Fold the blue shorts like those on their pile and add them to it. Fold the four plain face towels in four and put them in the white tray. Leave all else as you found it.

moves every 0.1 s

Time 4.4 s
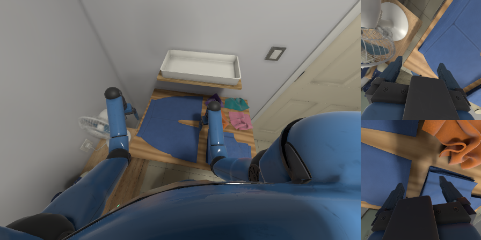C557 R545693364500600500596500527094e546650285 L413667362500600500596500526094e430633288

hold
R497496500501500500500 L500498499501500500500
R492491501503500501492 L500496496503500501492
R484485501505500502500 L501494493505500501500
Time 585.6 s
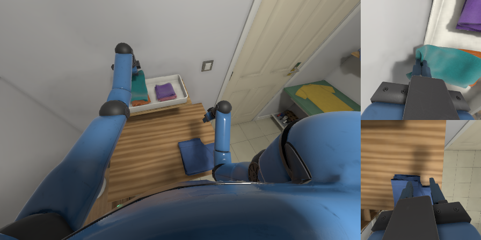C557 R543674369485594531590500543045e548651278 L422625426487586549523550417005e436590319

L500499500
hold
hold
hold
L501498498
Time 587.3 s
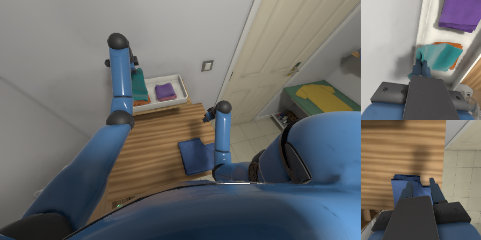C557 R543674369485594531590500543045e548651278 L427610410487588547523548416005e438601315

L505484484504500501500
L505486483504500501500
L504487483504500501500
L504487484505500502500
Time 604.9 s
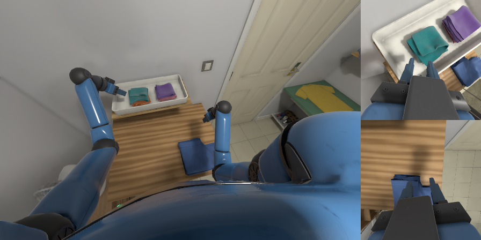C557 R543674369485594531590500543045e548651278 L409629386524584549587503452035e419624295

L506502500505508514500
L506502500505508514500
L507502500505509513497
L506502501505509513500
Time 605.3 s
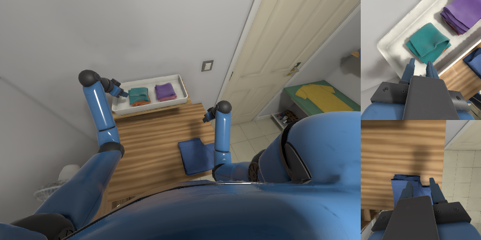C557 R543674369485594531590500543045e548651278 L412630386514584553577524442032e424627293

L506502502505508514500
L505503502505508514500
L505503503504508514500
L505505503503508514500
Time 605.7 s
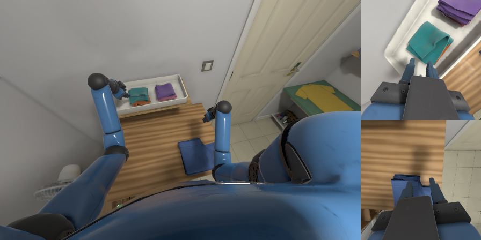C557 R543674369485594531590500543045e548651278 L414631387503582557562543435032e428630291

L506505504503508515497
L505507504502508515500
L505508505502508514500
L505509506503508514500
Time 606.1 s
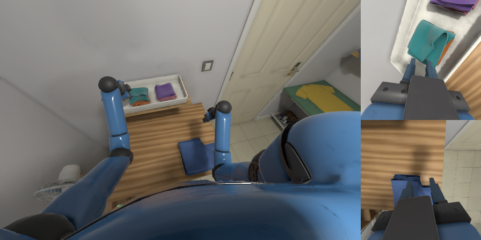C557 R543674369485594531590500543045e548651278 L417634389492579560542557430029e433633289

L505509506502507513500
L504508505502506511500
L503506504502505509500
L502505503501504507500
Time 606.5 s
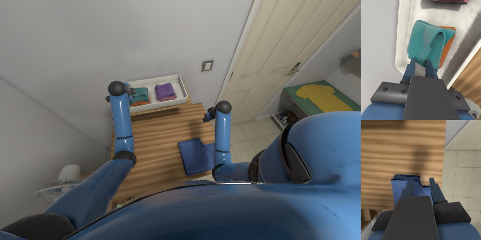C557 R543674369485594531590500543045e548651278 L418638392485576564525565428029e436635287

L502503502501503505500
L501501501
hold
L500500500500500500500
hold
L500500500
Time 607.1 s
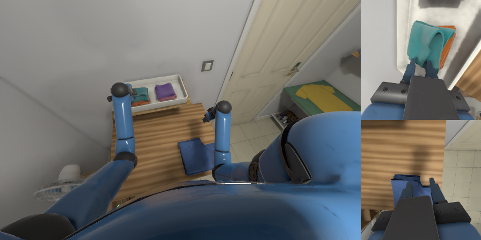C557 R543674369485594531590500543045e548651278 L419639392483574565520567428029e437635286

L500502501
L499504503501500501500
L498505505
L498505506502500500500
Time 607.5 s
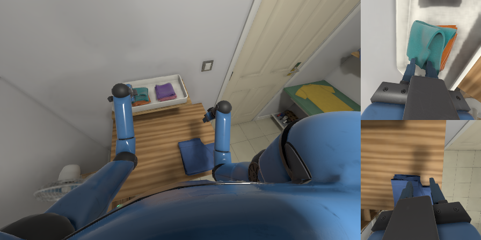C557 R543674369485594531590500543045e548651278 L419641394482574565519568429029e437636286

L498504507
L498503507501500500500
L498501507
L499501506501500501500
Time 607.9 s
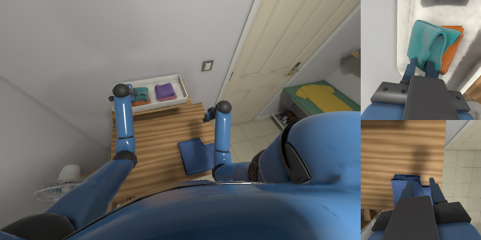C557 R543674369485594531590500543045e548651278 L418642397482573567519569430029e436635287

hold
L500500501
hold
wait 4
L499500500
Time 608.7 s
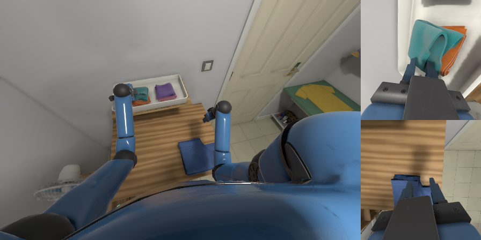C557 R543674369485594531590500543045e548651278 L417642398482572567519569431029e437635287

hold
hold
hold
hold
L500498502498500499507
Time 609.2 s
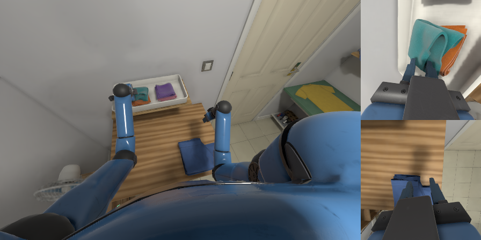C557 R543674369485594531590500543045e548651278 L417642398482572567519569430029e436635287

L499497503496500499514
L499497504494500498500
L499499504491500497500
L499500503490500497500
